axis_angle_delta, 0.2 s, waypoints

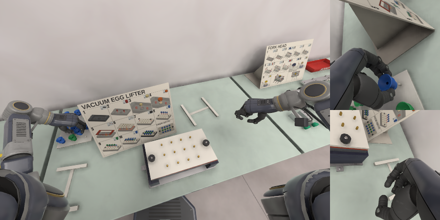R 421 -362 193, 1 0 -100, 42 91 1, 7, tips 17 30 107, 18 63 108, 7 43 74, -10 40 66, -21 39 59. L 427 462 79, 0 1 -100, -34 94 0, 21, tips 15 -28 124, 24 -64 125, 6 -64 125, -10 -40 60, -21 -40 54. Base. Head 0 52. Camera 108 0 674, 61 0 -79, 0 -100 0

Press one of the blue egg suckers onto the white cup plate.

right position: 0.0 0.0 0.0; thumb: 0.0 0.0 0.0; index: 0.0 0.0 0.0; middle: 0.0 0.0 0.0; ring: 0.0 0.0 0.0; little: 0.0 0.0 0.0
left position: -3.0 -0.4 4.4; rotation: 0.01 0.01 -1.00 1.6; gripper: 0.6; thumb: 0.1 -1.5 -0.5; index: -0.1 0.7 -0.2; middle: 0.0 0.7 -0.3; ring: 0.0 -0.1 -0.3; little: 0.0 -0.1 -0.2
base: 0.0 0.0 0.0
head: 0.0 -0.1
